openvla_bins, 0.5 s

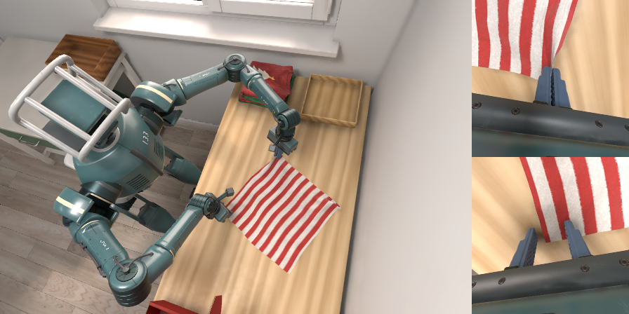R -41 204 1062, 33 25 91, 69 59 -41, 42. L 169 -9 1093, -5 57 82, -67 -63 39, 2. Base. Camera 1045, -14 -42 -89

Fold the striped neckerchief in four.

131 130 126 128 128 128 73 128 128 128 128 128 128 0 128 128 128
